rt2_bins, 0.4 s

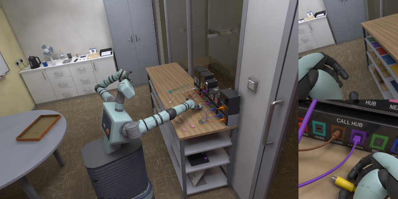R 834 -49 -1, 24 53 -81, 91 -42 0, 13, tips 14 22 90, 14 57 92, 5 36 62. L 422 482 242, 52 -5 -85, -10 -100 0, 15, tips 14 -20 91, 14 -59 92, 6 -36 62. Base. Camera -135 -1240 1013, 34 80 -49, 88 -45 -13

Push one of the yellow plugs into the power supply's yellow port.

0 128 128 128 128 128 128 238 128 132 128 128 124 128 128 128 128 128 128 128 128 128 128 208 128 128 128 128 128 128 128 128 128 128 128 128
